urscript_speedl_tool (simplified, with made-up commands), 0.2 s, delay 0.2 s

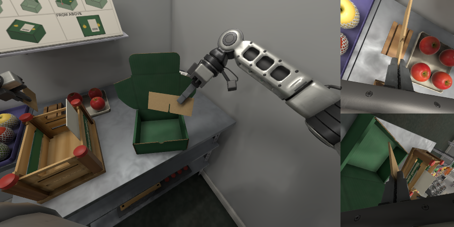R 38 277 333, -63 73 -25, -27 -51 -82, 2. L -586 333 404, -16 90 41, 76 -15 63, 2. Base. Head 13 46. Camera 497, 0 72 70, 100 0 0

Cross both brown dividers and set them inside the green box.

right: speedl(in_tool([0.034, -0.033, -0.005, 0.21, 0.21, -0.37]), a=5)
right: rq_move(254)
left: speedl(in_tool([-0.081, 0.102, -0.178, -0.22, -0.05, -0.26]), a=5)
left: rq_move(254)
set_base([0.000, 0.000, 0.00])
set_head([0.00, 0.00])
